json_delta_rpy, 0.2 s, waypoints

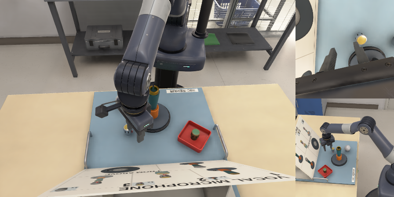R 632 -81 74, 0 0 -100, -73 -68 0, 44. Camera 957 -11 606, -66 -7 -75, -13 99 2

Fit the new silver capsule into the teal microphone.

{"arm": {"position": {"x": -1.9, "y": -3.1, "z": -2.2}, "rotation": {"roll": 0.0, "pitch": 0.0, "yaw": -1.9}}}
